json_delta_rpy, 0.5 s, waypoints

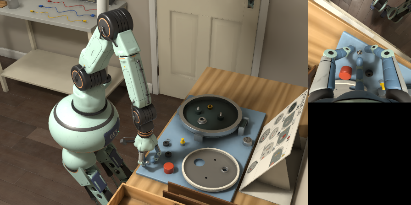R 314 -161 875, -1 0 -100, 2 100 0, 30, tips 0 -23 147, 20 11 146, -20 12 146. Base. Camera 844 -1206 2045, -34 73 -60, 92 40 -3

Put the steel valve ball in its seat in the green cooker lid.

{"arm": {"position": {"x": -0.1, "y": -0.2, "z": -3.9}, "rotation": {"roll": -0.1, "pitch": -0.1, "yaw": 0.0}, "grip": 0.09, "thumb": {"thumb_x": 0.0, "thumb_y": 10.4, "thumb_z": -0.1}, "index": {"index_x": -7.7, "index_y": -4.5, "index_z": 0.1}, "middle": {"middle_x": 6.9, "middle_y": -4.5, "middle_z": 0.1}}, "base": {"forward": -0.1, "left": 0.0, "turn_left": 0.0}}
